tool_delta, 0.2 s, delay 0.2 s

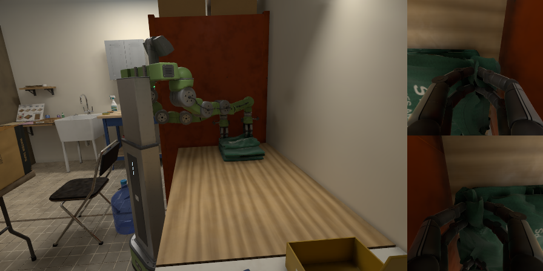R 332 425 1639, 0 100 5, 4 5 -100, 30, tips 18 -23 147, 18 23 147, -18 23 147, -18 -23 147. L 144 442 1637, 0 100 3, -5 -3 100, 1, tips 18 9 144, 18 -9 144, -18 -7 144, -18 7 144. Base. Camera 533, -1 25 97, 100 5 0

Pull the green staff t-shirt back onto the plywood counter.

R500502500500500500473t500515494i500480492m500478491r500521492 L500500500500500500499t500480489i500528484m500527484r500472483 B500500500
